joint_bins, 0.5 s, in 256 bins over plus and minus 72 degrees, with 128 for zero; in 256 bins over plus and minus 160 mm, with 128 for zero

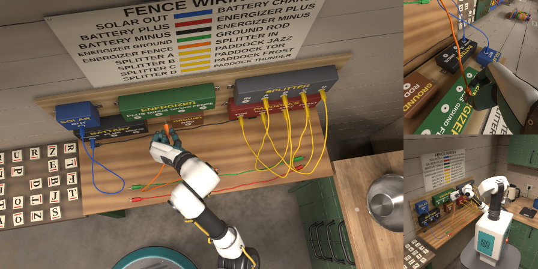R joints 27 45 122 59 -76 -80, 550 -327 287, 85 -24 -46, 15 96 -22, 2, tips 16 35 124, 16 58 126, 7 45 62, -11 43 56, -22 42 51. Torso joints 428. Base. Camera 244 -340 1293, 26 -8 -96, -29 -96 0

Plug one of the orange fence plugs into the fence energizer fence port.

120 143 118 121 131 116 0 128 128 128 128 128 128 128 128 128 128 128 128 128 128 128 128 128 128 128
